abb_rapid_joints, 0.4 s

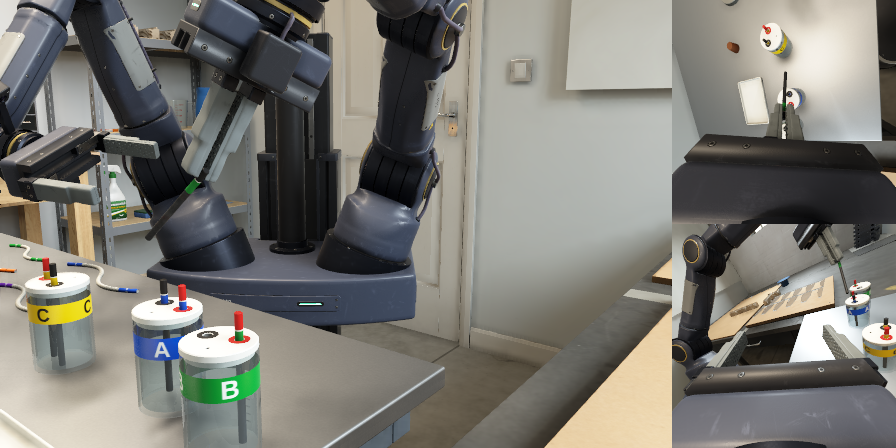R joints -12 23 -40 116 75 90 57, 419 -133 992, 22 97 -9, 91 -24 -34, 110. L joints -13 51 9 38 -1 87 55, 622 31 1021, 4 -46 -89, -59 71 -39, 4. Torso joints 407. Camera 1102 178 1067, -98 -8 -19, -8 100 0
T_ROB_R: MoveAbsJ [-11.5,22.5,-39.5,116.2,75.0,90.1,57.1], vmax, fine, tool0;
T_ROB_R: g_MoveTo 109.9;
T_ROB_L: MoveAbsJ [-12.6,50.6,9.2,38.0,-1.1,87.4,54.7], vmax, fine, tool0;
T_ROB_L: g_MoveTo 4.5;
Set_torso [406.6];

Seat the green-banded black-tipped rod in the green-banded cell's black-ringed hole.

T_ROB_L: MoveAbsJ [-18.4,50.1,5.0,35.3,-11.0,84.7,47.3], vmax, fine, tool0;
T_ROB_L: g_MoveTo 0.0;
